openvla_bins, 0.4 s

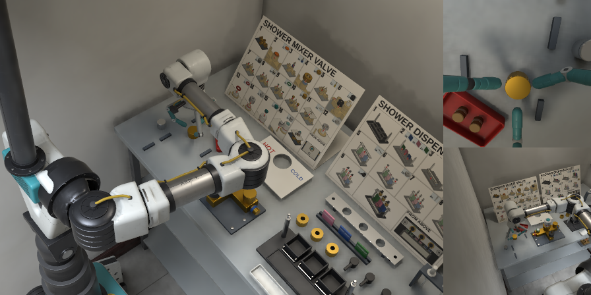R -89 -48 1817, -4 62 78, -25 -76 60, 47, tips 0 -30 168, 25 15 168, -26 15 168. Camera 1417, 4 -61 -79

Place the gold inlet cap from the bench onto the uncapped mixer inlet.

128 128 128 129 127 127 67 128 128 128 128 128 128 128 128 128
